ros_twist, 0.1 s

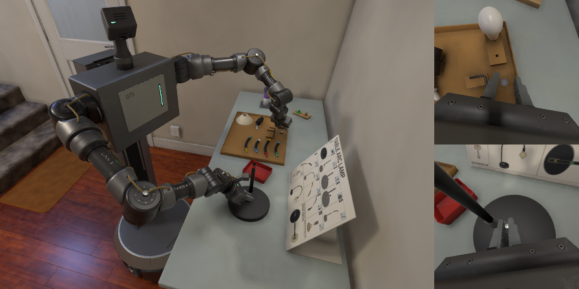R 571 102 42, 41 57 -71, 81 -58 1, 9. L 472 671 46, 2 54 -84, 100 -5 0, 31. Base. Camera 857 -533 863, -46 64 -62, 81 58 0

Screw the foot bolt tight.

right_twist: {linear: {x: -0.001, y: 0.004, z: 0.001}, angular: {x: -0.01, y: 0.01, z: -1.76}}
right_gripper: {position: 0.007}
left_twist: {linear: {x: -0.001, y: -0.001, z: -0.003}, angular: {x: 0.00, y: 0.00, z: 0.00}}
left_gripper: {position: 0.031}
cmd_vel: {linear: {x: 0.000, y: 0.000}, angular: {z: 0.00}}
